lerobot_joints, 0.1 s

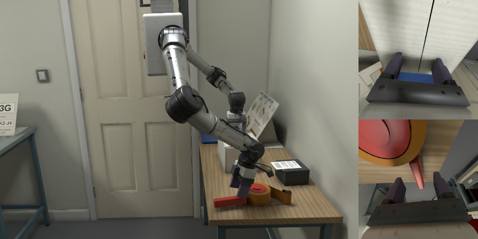R joints -2 61 -37 89 58 -72 10, 259 -498 78, -29 -4 -96, 14 -99 0, 65. L joints 48 17 -92 97 48 -82 -10, 365 -5 152, 0 0 -100, -100 9 0, 69. Torso joints 562. Base. Camera -1 -1539 680, 4 96 -28, 100 -5 -4
{"right_j1.pos": -2.5, "right_j2.pos": 61.1, "right_j3.pos": -36.7, "right_j4.pos": 89.2, "right_j5.pos": 58.5, "right_j6.pos": -72.3, "right_j7.pos": 9.8, "right_grip.pos": 69, "left_j1.pos": 47.8, "left_j2.pos": 16.5, "left_j3.pos": -92.5, "left_j4.pos": 97.0, "left_j5.pos": 47.7, "left_j6.pos": -81.7, "left_j7.pos": -10.3, "left_grip.pos": 74, "t1.pos": 562.0, "forward.pos": 0.0, "left.pos": 0.0, "turn_left.pos": 0.0}

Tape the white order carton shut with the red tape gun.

{"right_j1.pos": -2.6, "right_j2.pos": 61.4, "right_j3.pos": -36.6, "right_j4.pos": 89.6, "right_j5.pos": 58.5, "right_j6.pos": -72.4, "right_j7.pos": 10.1, "right_grip.pos": 69, "left_j1.pos": 50.7, "left_j2.pos": 16.1, "left_j3.pos": -96.6, "left_j4.pos": 96.5, "left_j5.pos": 49.7, "left_j6.pos": -78.9, "left_j7.pos": -8.0, "left_grip.pos": 74, "t1.pos": 560.1, "forward.pos": 0.0, "left.pos": 0.0, "turn_left.pos": 0.0}
